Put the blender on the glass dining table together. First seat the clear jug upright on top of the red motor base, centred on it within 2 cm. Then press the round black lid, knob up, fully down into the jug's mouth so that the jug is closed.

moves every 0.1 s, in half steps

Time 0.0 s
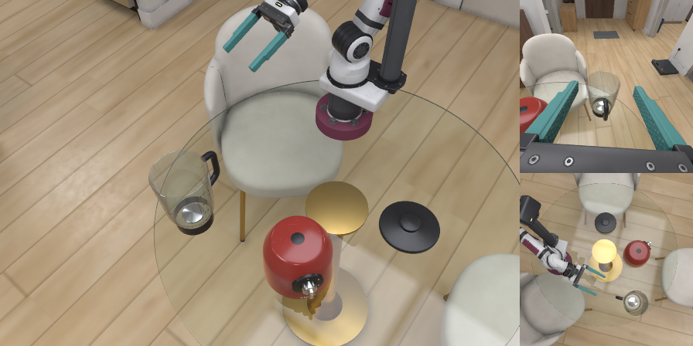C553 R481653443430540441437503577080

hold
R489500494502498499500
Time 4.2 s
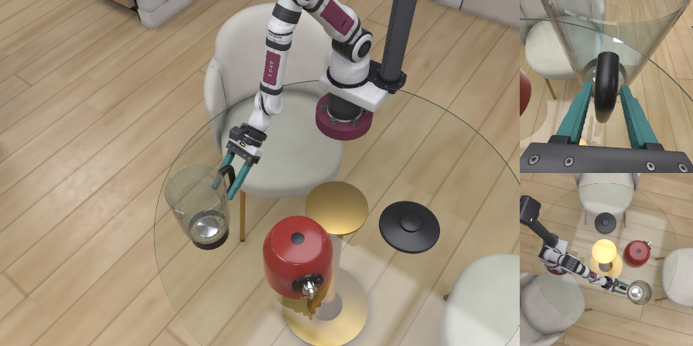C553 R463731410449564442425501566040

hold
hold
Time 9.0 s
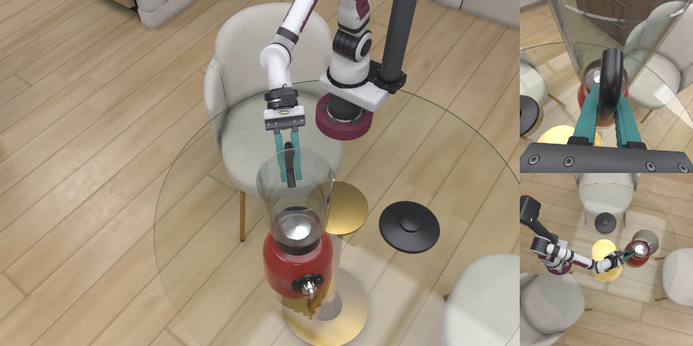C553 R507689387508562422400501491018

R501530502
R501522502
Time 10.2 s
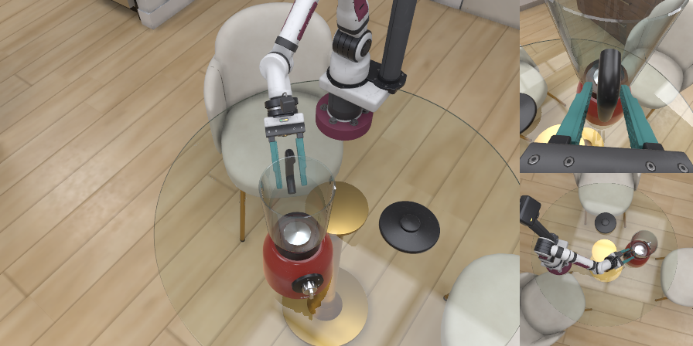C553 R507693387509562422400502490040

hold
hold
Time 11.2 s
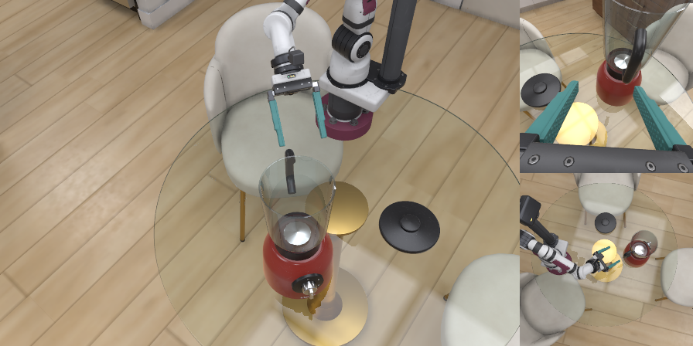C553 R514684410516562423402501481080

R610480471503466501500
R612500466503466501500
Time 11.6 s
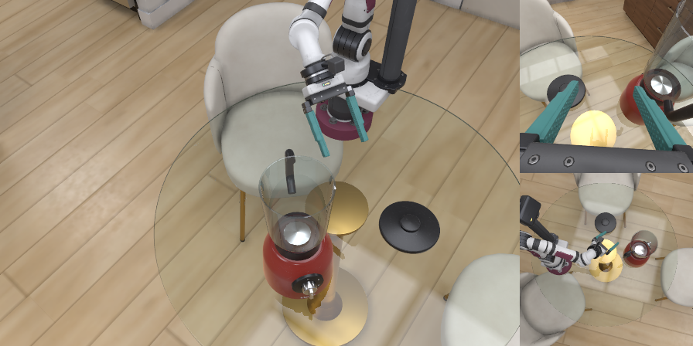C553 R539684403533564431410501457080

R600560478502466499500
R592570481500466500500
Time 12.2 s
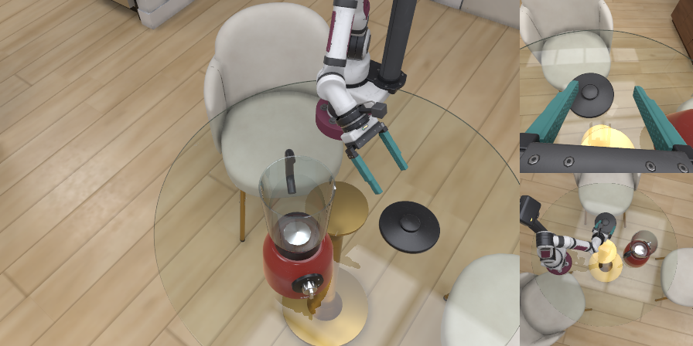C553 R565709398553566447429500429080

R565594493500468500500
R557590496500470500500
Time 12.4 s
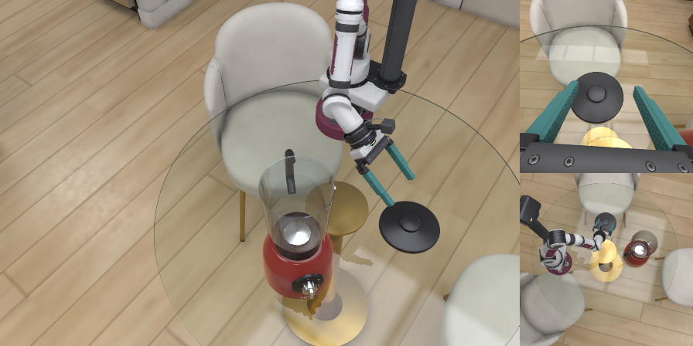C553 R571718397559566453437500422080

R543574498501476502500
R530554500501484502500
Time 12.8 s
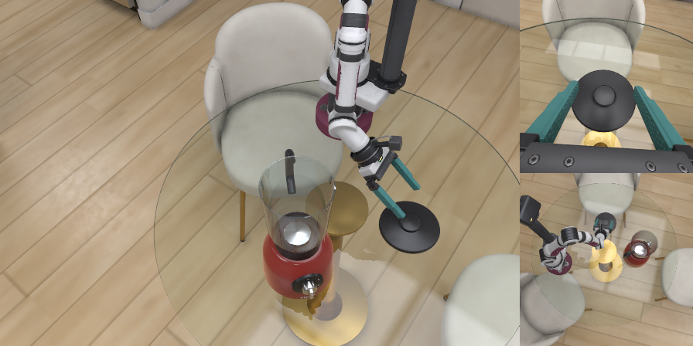C553 R576727397563566459446500416080

hold
hold
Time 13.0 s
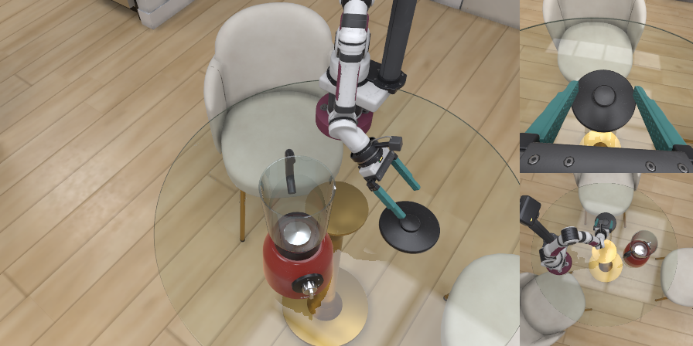C553 R577728397563567460446500416080

R507520495
R514542492500500500491
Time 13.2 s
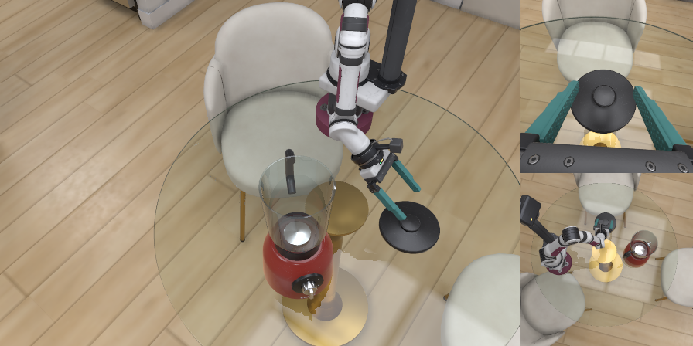C553 R577730396563567460446500416080

R520564487
R522572486500502500488
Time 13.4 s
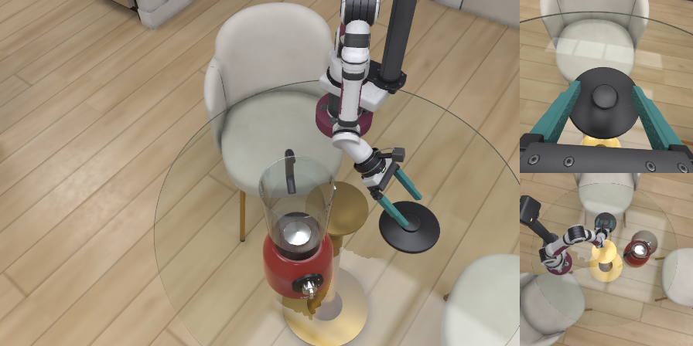C553 R580737395563567460446500416068

R516564491
R507550497
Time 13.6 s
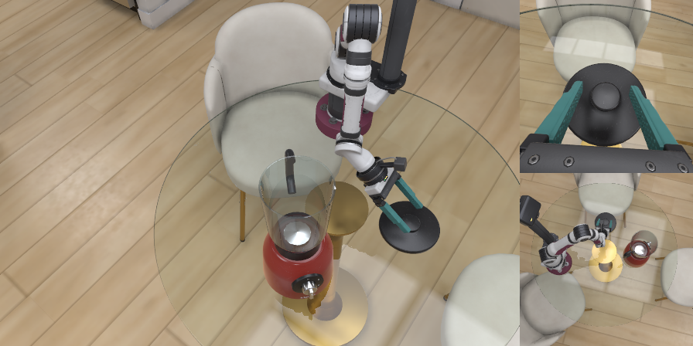C553 R581742394563566460446500416068

R501536497
R500526500
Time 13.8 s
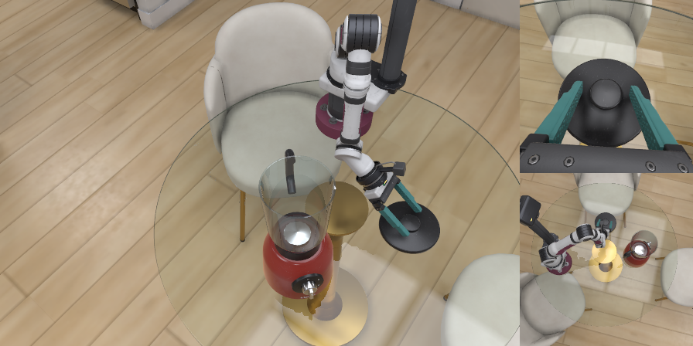C553 R581747394563566460446500416068

R500512500
hold
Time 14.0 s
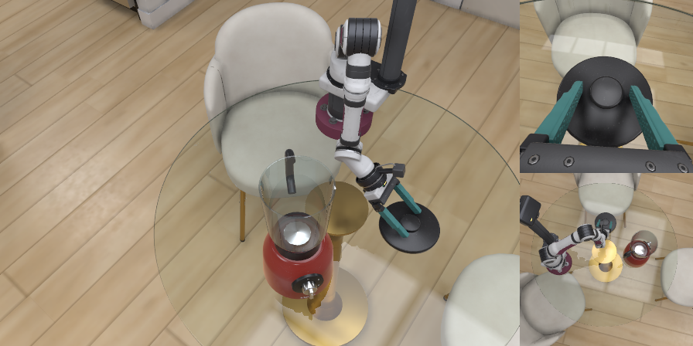C553 R581748394563566459446500416068

R500500500
hold
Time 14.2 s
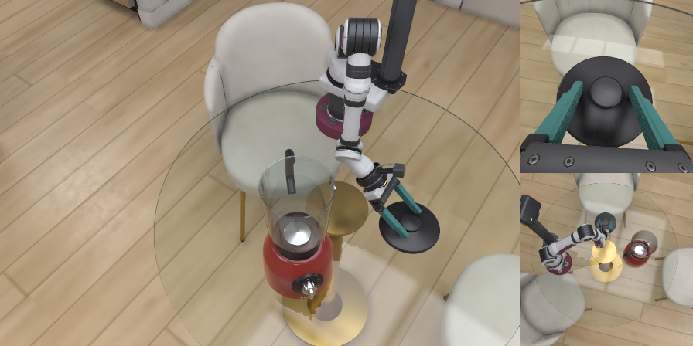C553 R581748394563567459445500416068

R500500500500500500460
R500500500500500500460
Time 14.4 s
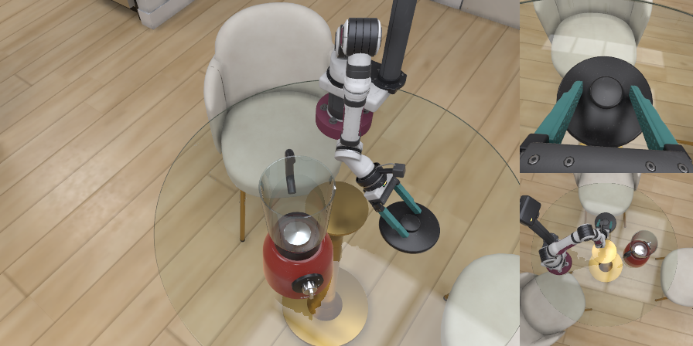C553 R581748394563567459445500416068

R500500500500500500460
hold
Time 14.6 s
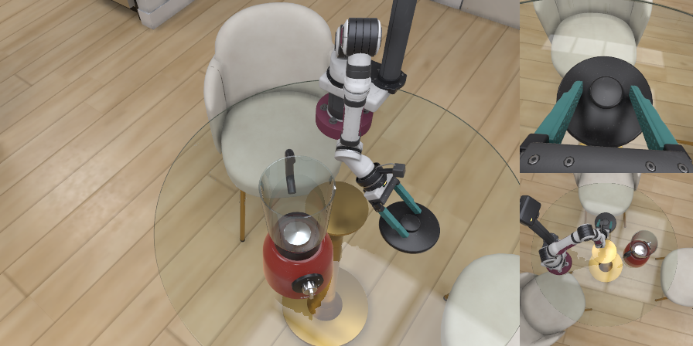C553 R581748394563567459445500416068

hold
hold
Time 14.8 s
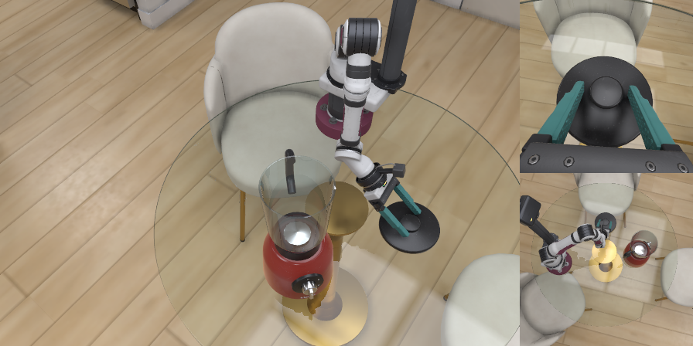C553 R581748394563567459445500416057

R500500500500500500460
R500500500500500500460
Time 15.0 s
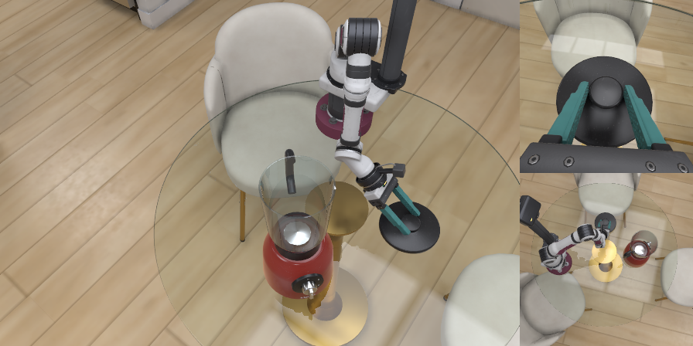C553 R581748394563567459445500416051

R500498500500500500490
R500484500500500500490
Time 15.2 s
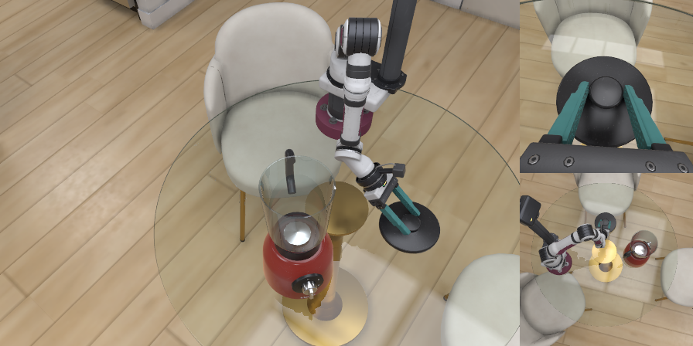C553 R581748394563567459445500416051

R500466500500500500490
R500448500
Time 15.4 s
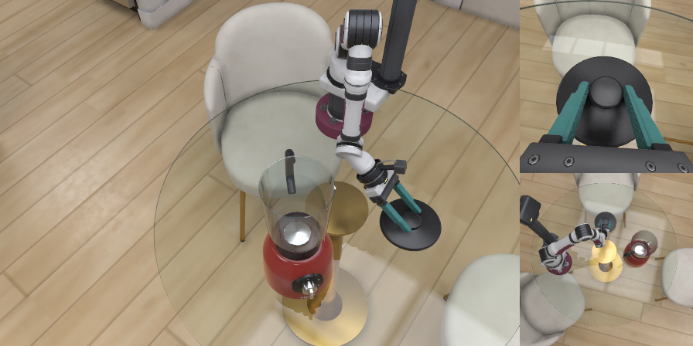C553 R581743394562567459445500416051

R500438500
R501444497
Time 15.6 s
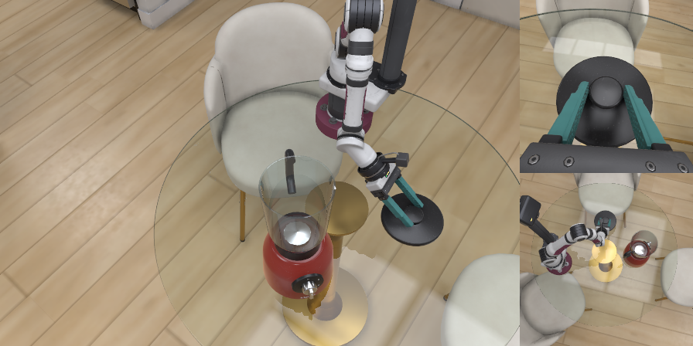C553 R581737394562567459445500416051

R502460499
R502478499
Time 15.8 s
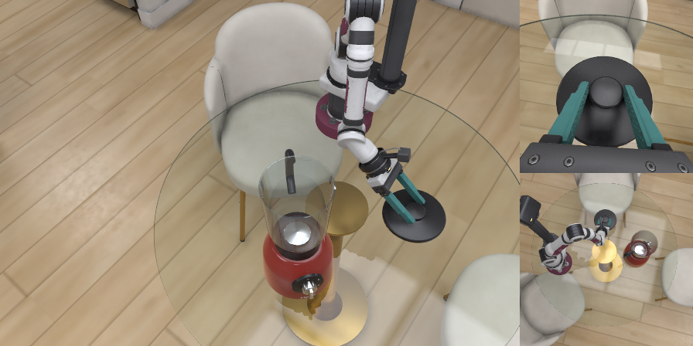C553 R581733394562567459445500416051

hold
hold
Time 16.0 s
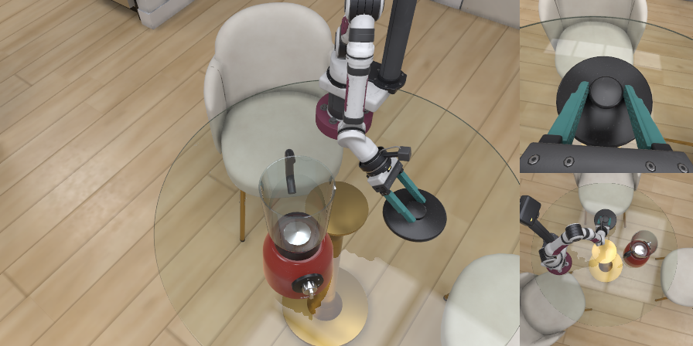C553 R581733394563567459445500416051

hold
R493478499500504500500
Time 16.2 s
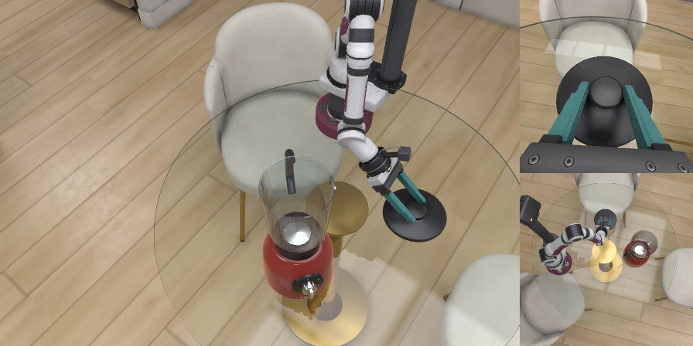C553 R581733394563567459445500416051

R483454497500510500500
R475426493500516500500
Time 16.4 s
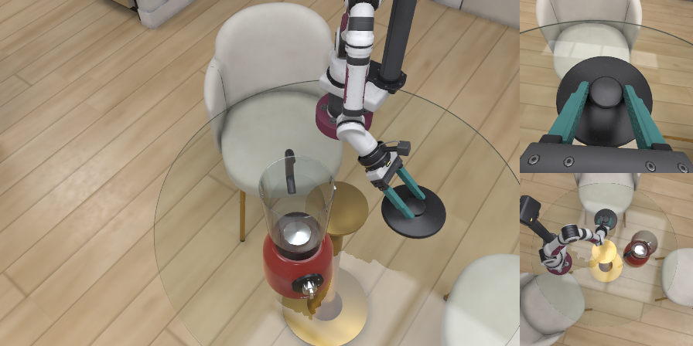C553 R579727394560567457442500419051

R470410491500520500500
R465400491500524500500
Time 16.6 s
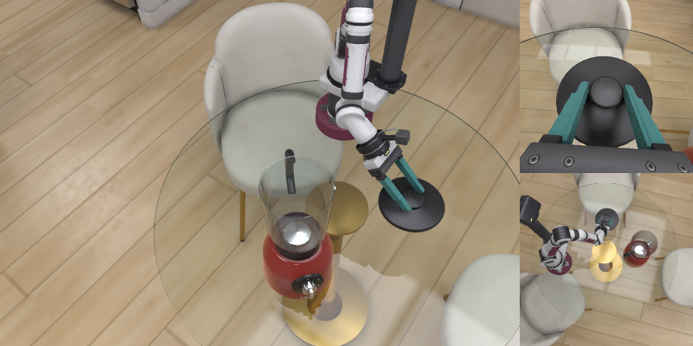C553 R576717393557567452435500424051

R463396490500524500500
R463398490500524500500
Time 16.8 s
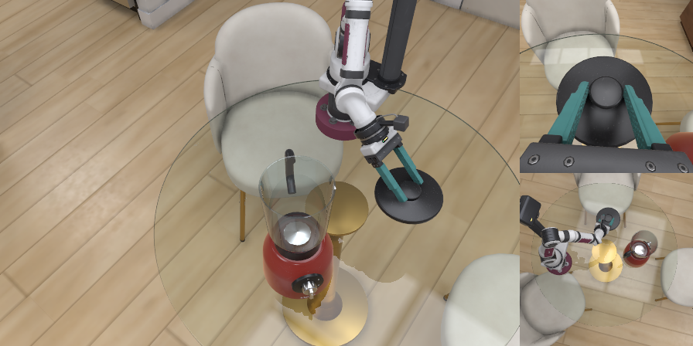C553 R572706392552567448429500429051

R462400488500524500500
R462400488499524498500
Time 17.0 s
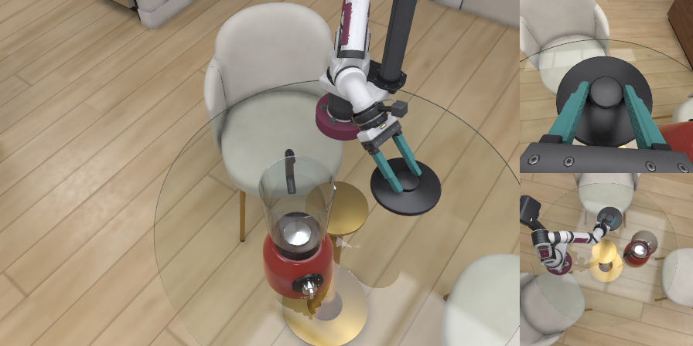C553 R568696391548567443423500436051

R458400488500522500500
R454400490500524500500
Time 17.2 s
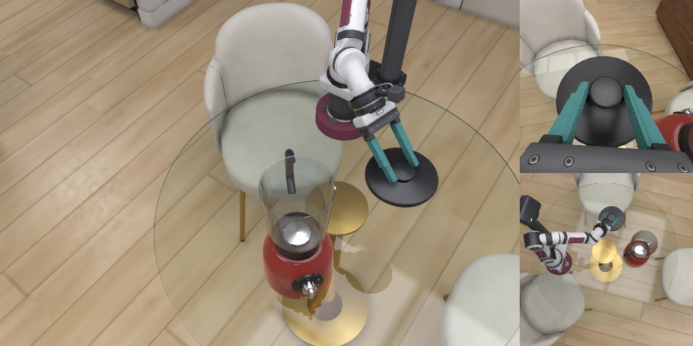C553 R564686390543567440419500442051

R451400489500524500500
R449400488498524501500
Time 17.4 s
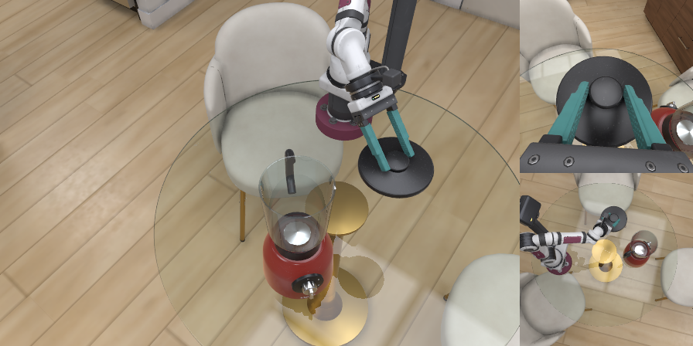C553 R559676389538567436414501449051

R446400487498524501500
R440402487500526500500
